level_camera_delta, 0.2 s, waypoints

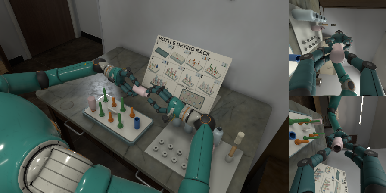R 33 534 617, -78 0 62, 1 -100 1, 35, tips 0 -27 145, 12 26 147, -12 25 147. L -26 532 664, 76 5 -65, 2 -100 -5, 26, tips 0 22 145, 12 -21 146, -12 -21 146. Base. Camera 1508, 1 66 75, 100 -1 0

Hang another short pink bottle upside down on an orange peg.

R550513470475506479519t500490500i500510500m500510500 L466505525537514523486t500486495i500511496m500511496 B500500500
